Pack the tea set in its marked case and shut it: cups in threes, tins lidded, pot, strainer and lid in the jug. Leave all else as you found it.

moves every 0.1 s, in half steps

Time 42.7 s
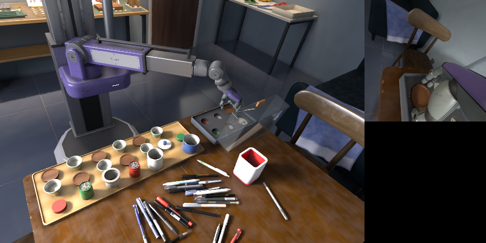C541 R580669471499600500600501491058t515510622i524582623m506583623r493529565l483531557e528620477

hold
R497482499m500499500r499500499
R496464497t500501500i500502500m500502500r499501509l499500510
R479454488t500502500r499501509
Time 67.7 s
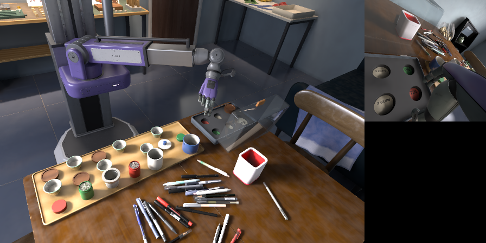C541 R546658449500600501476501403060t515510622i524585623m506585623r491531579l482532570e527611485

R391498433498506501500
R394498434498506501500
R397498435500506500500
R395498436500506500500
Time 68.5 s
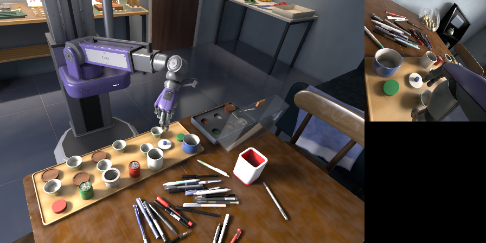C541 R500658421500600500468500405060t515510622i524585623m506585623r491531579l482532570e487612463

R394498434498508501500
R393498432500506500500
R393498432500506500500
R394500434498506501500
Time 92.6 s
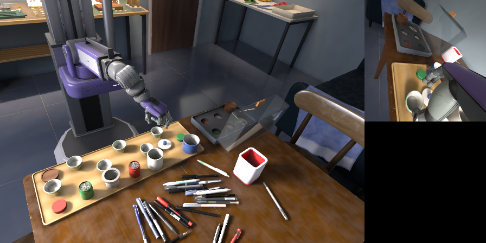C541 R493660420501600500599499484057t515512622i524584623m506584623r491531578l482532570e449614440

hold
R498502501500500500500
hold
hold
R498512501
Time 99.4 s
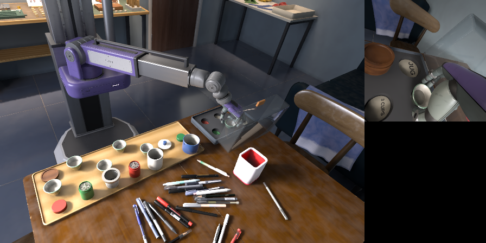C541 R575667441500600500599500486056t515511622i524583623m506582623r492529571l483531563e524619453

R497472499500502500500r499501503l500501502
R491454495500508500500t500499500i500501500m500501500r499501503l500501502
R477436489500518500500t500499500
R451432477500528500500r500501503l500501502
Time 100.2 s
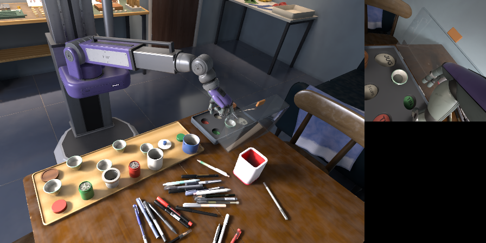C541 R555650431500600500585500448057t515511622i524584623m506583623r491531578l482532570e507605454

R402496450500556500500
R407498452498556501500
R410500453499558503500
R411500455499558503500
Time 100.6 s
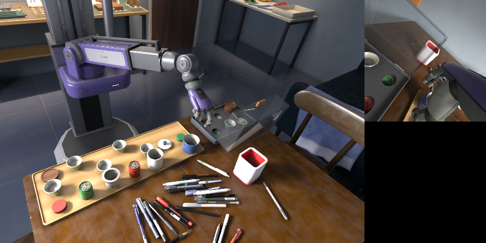C541 R535650420501600500556500417057t515511622i524584623m506583623r491531579l482532570e495605454

R411500455499556503500
R410500453499556503500
R407500452501558502500
R405500451500558500500
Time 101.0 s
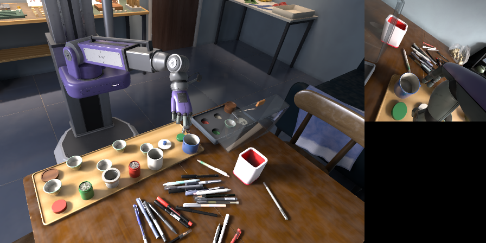C541 R516650410501600501518500402057t515511622i524584623m506583623r491531579l482532570e487605451

R398498448498558501500
R396502447499554503500
R393510446501552502500
R407522452501544502500
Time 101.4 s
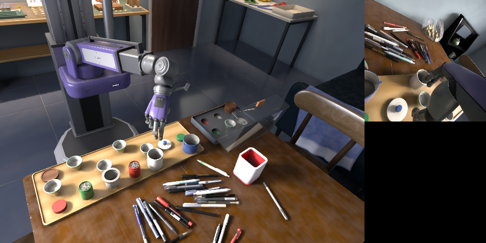C541 R495651399501600500478500403057t515511622i524584623m506583623r491531579l482532570e478606443

R429538464499534503500
R455546477499522503500
R479544490
R495532498
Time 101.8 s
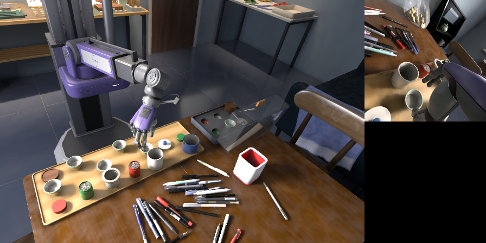C541 R484660394500600500461500408057t515511622i524584623m506583623r491531579l482532570e474613438

R500516500500500500500
hold
hold
hold
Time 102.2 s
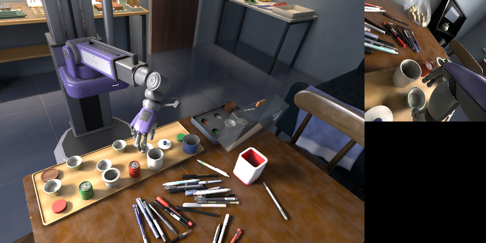C541 R484662394500600500461500408057t515511622i524584623m506583623r491531579l482532570e474615438

R498510501
R498522501
R496526502
R496524502t500502500i500501500m500498500
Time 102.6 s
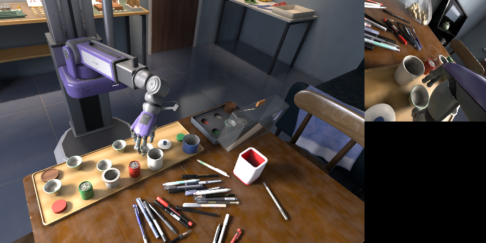C541 R484667394500600500461500408057t515511622i524584623m506583623r491531579l482532570e474619438

R498514501t500505500i500497500m500495500
Rt500509500i500494500m500495500
Rt500509500i500491500m500495500
Ri500492500m500495500
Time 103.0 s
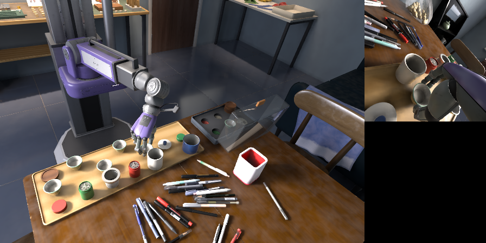C541 R484668394500600500461500408046t515517622i524579623m506578623r491531579l482532570e474620438

Rt500498500i500503500m500498500r500500499
Rt501505499i499502500m500496499r500499497l501500498
Rt501512497i499499500m500494498r500499496l502499496
R497496499t501513497i499496500m500493498r500499496
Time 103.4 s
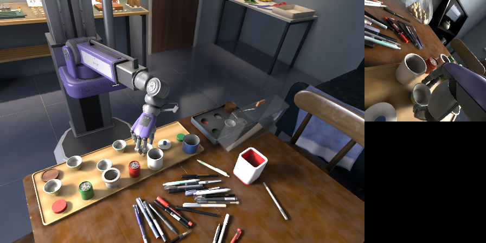C541 R484668394500600500461500408045t516519622i523580623m506578623r492530576l483531567e474620438

R497480499t500513497i500493499m500490498r500499496l502499496
R498460501r500499496l501499496
R502438504r500499496l501499496
R510424506500498500500t500513497r500499496l501499496
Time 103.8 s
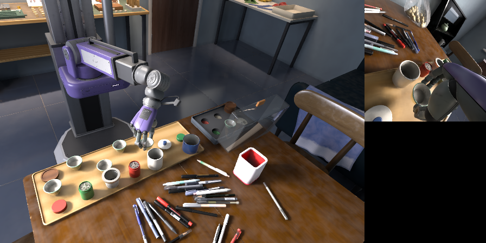C541 R485658394500600500461500408044t515518622i524578623m506576623r492529572l484530562e474614438

R536426518500494500500r500499496
R562442532500490500500i499496500r500499496l500500498
R587462546500488500500r500499496l500501498
R605480555500484500500
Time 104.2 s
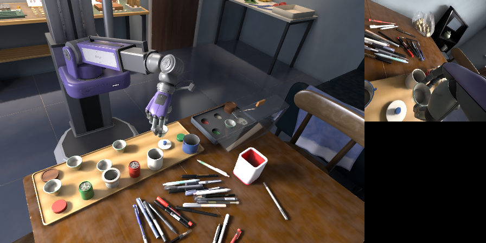C541 R500647402500600500468500405044t515518621i523578623m506576623r492528568l483530559e484603443

R612492559500482500500i500495500r500500496l500501499
R612496560502480499500
R612498559501480497500
R612498559501480497500
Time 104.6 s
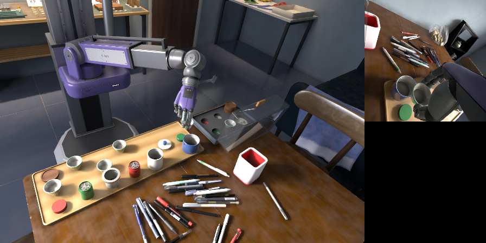C541 R525647415500600500482500402044t515518621i524578623m506576623r492528566l483531557e502602454

R612498559500478500500
R613498558500478500500r500501497l501500500
R613500558501480497500
R612500559501480497500
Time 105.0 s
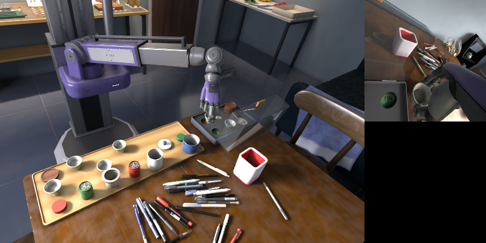C541 R547647426499600500496500400044t515518621i524578623m506576623r492529565l483531557e521602464

R612506559501480497500
R608516556501482497500
R590536547501486497500
R567552536499490498500
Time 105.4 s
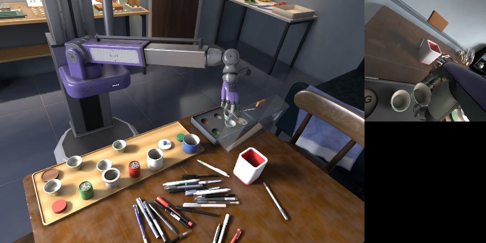C541 R571653439500600500509500400044t515518621i524578623m506576623r492529564l483531557e539605472

R539550521500494500500
R514538506502496499500
R501520502
hold
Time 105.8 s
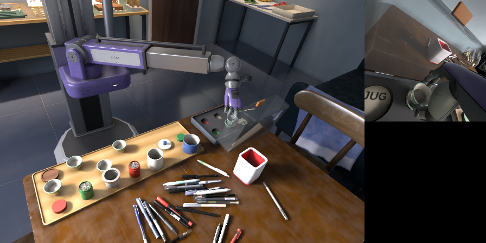C541 R575660441500600500512500401044t515518621i524578623m506576623r492529564l483531557e544613475

hold
R497498499
hold
R496502502
R496506504
R497506504
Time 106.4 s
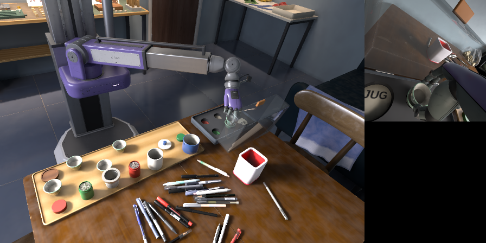C541 R575661441500600500512500401044t515518621i524578623m506576623r492529564l483531557e543614475

R498504501
R497504499
R497506499
R498508501
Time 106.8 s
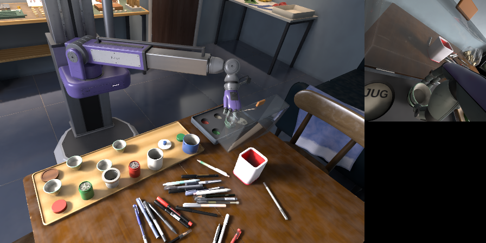C541 R575663441500600500512500401044t515518621i524578623m506576623r492529564l483531557e543615475

R498508501
R498504501
hold
hold
Rt500508499i500497500m500494499r500500499
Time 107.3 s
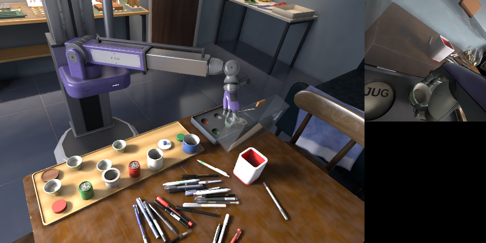C541 R575664441500600500512500401044t515518621i524578623m506576623r492529564l483531557e543616475

Rt500501500i500499500m500499500r500500499
Rt500499500i500501500m500501500r499500500l499500500
Rr499500500l499500500
Rt500500499i500501500m500501500r500500499l501500500
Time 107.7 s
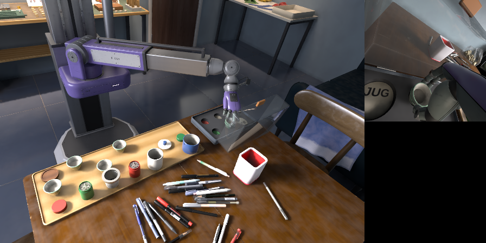C541 R575665441500600500512500401047t515516622i524579623m506578623r492529565l482531556e543616475

Rt500499500i500502500m500501500r501500500l501500500
Rt500496500i500504500m500504500
hold
R497498499t500498500i500502500m500504500r499500503l500500503
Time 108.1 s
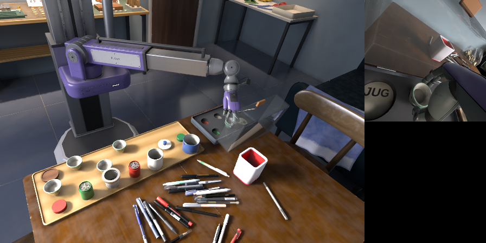C541 R575665441500600500512500401054t515513621i524583623m506581623r493529565l483531556e543616475

Rm500502500r499501505l500500505
R498492501r499501505l499501510
R498474501500498500500l500500506
R487458497500496500500t500498501m500501500r500501503
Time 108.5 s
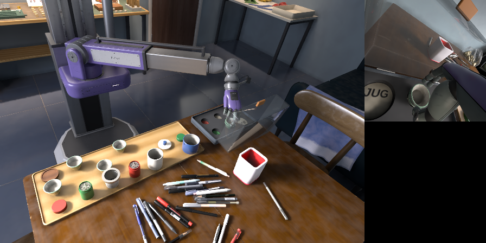C541 R574661441500600500513500401055t515513622i524583623m506583623r492530571l482531564e543615475

R465452488500494500500r500501503l500500505
R439458476500490500500t500499500
R411468464500482500500r499501503
R391484460500478500500r499501503l500501502
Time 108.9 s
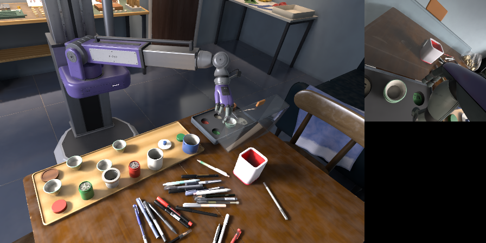C541 R560654435500600500523500403056t515512622i524583623m506584623r492531575l482531568e530608471

R382492456500476500500
R381496454500472500500r500500502l501501502
R382498456500470500500l501501502
R382500456500468500500
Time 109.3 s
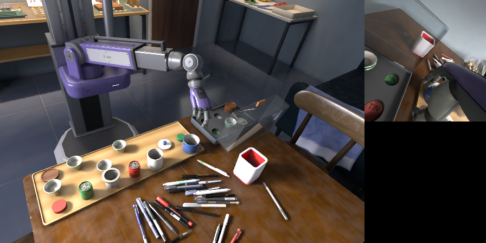C541 R535654426500600500543500410056t515512622i524583623m506584623r491531578l482532570e501608462

R381498454500468500500l500501501
R381498454498468501500
R382498456498466501500
R381498454500466500500
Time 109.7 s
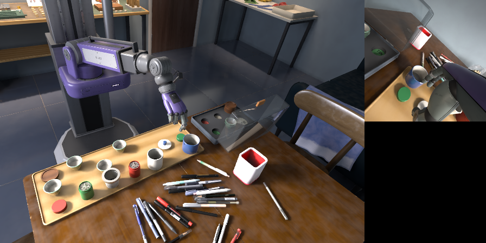C541 R509654416500600500564500423056t515512622i524583623m506584623r491531578l482532571e473609452

R383498453500468500500
R382500456500468500500
R382498456500468500500
R381498454499470503500
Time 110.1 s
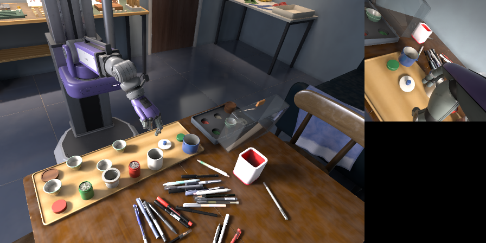C541 R484654406501600500581499441056t515512622i524583623m506584623r491531578l482532571e448609441

R383502453499474503500
R389508457500478500500
R402520464500482500500
R424532473499486503500
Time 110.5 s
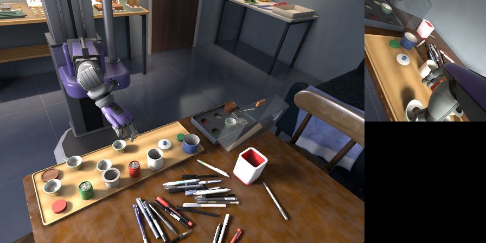C541 R464656398501600500588499453056t515512622i524583623m506584623r491531578l482532571e428611430

R456536484499490503500
R480528492501494502500
R495514498
hold
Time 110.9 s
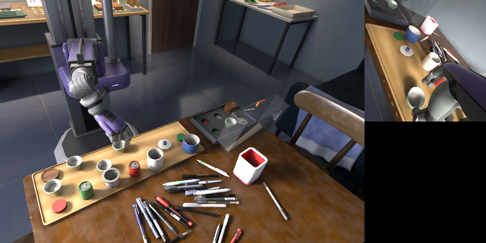C541 R458662396500600500591500458056t515512622i524583623m506584623r491531578l482532571e423616427

R500498500
hold
R498504501
R498516501
R500524500
